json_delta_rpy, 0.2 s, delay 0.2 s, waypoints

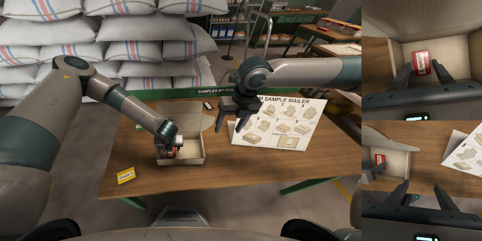R 461 -202 240, 0 0 -100, 3 -100 0, 80. L 475 54 43, 24 1 -97, 3 -100 0, 68. Base. Head 0 49. Camera 135 -1 676, 66 0 -76, 0 -100 0

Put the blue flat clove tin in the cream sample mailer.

{"right": {"position": {"x": 2.2, "y": 0.5, "z": 108.7}, "rotation": {"roll": -0.4, "pitch": -0.6, "yaw": 0.1}}, "left": {"position": {"x": -7.9, "y": 6.3, "z": 90.7}, "rotation": {"roll": 0.4, "pitch": -0.1, "yaw": 0.0}}, "base": {"forward": -0.2, "left": -0.1, "turn_left": 0.0}, "head": {"pan": -0.2, "tilt": -0.1}}
